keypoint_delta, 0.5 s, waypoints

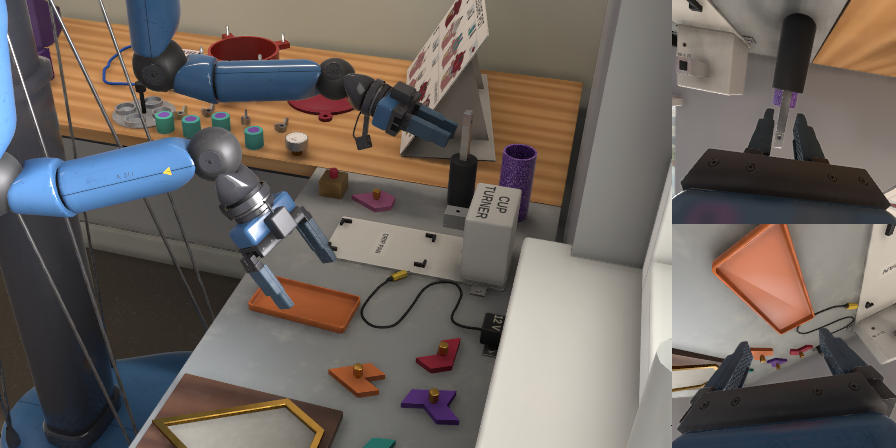R -47 744 948, 55 81 -20, 58 -19 79, 94. L 191 685 1280, 87 27 -42, 43 0 90, 29. Base. Camera 820, 0 57 82, 100 0 0

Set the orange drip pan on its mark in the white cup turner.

R479524532538468477489511509 L500500500500500500500500500 B499500500
